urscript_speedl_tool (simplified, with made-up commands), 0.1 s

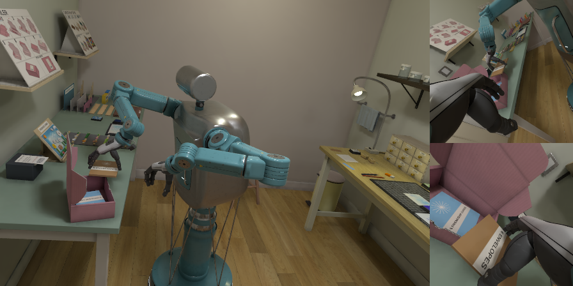R -379 665 1320, -3 100 9, -98 -1 -20, 96, tips 17 -14 122, 21 109 123, 3 107 124. L -117 596 1079, -11 99 9, 77 14 -62, 61, tips 15 -9 124, 21 -84 126, 4 -84 125. Base. Camera 1570, 5 34 94, 99 -16 0

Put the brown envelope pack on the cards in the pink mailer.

right: speedl(in_tool([0.206, 0.074, -0.003, 0.01, 0.04, -0.38]), a=5)
right: rq_move(11)
right: set_thumb([0.000, 0.000, 0.000])
right: set_index([0.000, 0.000, 0.000])
right: set_middle([0.000, 0.000, 0.000])
left: speedl(in_tool([0.000, 0.000, 0.000, 0.00, 0.00, 0.00]), a=5)
left: rq_move(93)
left: set_thumb([0.000, 0.000, 0.000])
left: set_index([0.000, 0.000, 0.000])
left: set_middle([0.000, 0.000, 0.000])
set_base([0.000, 0.000, 0.00])
